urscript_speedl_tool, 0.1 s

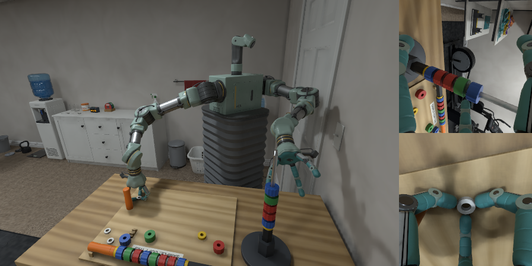R -329 659 834, -1 100 0, 81 0 59, 29, tips 0 -22 133, 20 11 133, -19 11 133. L 295 394 550, -10 50 -86, 45 -75 -49, 142, tips 0 82 147, 71 -41 147, -71 -41 147. Base. Camera 671, -1 35 94, 100 4 0

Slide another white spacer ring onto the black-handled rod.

speedl(in_tool([-0.007, 0.001, -0.001, 0.00, 0.00, 0.00]), a=5) # right
rq_move(217) # right
set_thumb([0.000, 0.010, 0.000]) # right
set_index([-0.030, -0.022, -0.001]) # right
set_middle([0.025, -0.013, 0.001]) # right
speedl(in_tool([0.000, 0.000, 0.000, 0.00, 0.00, 0.00]), a=5) # left
rq_move(0) # left
set_thumb([0.000, 0.000, 0.000]) # left
set_index([0.000, 0.000, 0.000]) # left
set_middle([0.000, 0.000, 0.000]) # left
set_base([0.000, 0.000, 0.00])
